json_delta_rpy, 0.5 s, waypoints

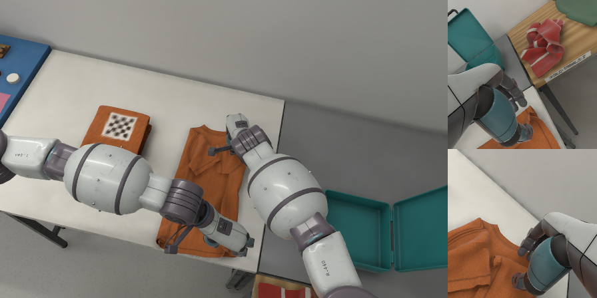R 852 -375 47, 6 1 -100, 98 19 6, 34, tips 21 30 153, 30 85 155, 6 85 154. L 521 -402 55, 0 -3 -100, 7 100 -3, 36, tips 21 -29 153, 30 -86 154, 6 -86 154. Base. Camera 311 -360 986, 48 1 -88, 15 -99 7

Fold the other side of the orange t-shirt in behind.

{"right": {"position": {"x": 0.1, "y": 0.3, "z": -23.4}, "thumb": {"thumb_x": 0.0, "thumb_y": 0.6, "thumb_z": 0.0}, "index": {"index_x": 0.0, "index_y": -0.1, "index_z": 0.0}, "middle": {"middle_x": 0.0, "middle_y": -1.0, "middle_z": 0.0}}, "left": {"position": {"x": 0.1, "y": -0.1, "z": -24.0}, "rotation": {"roll": -0.6, "pitch": 0.0, "yaw": 0.0}, "thumb": {"thumb_x": -0.1, "thumb_y": -0.3, "thumb_z": 0.0}, "index": {"index_x": 0.0, "index_y": 0.1, "index_z": 0.0}, "middle": {"middle_x": 0.0, "middle_y": 1.0, "middle_z": 0.0}}, "base": {"forward": 0.0, "left": -0.1, "turn_left": 0.0}}
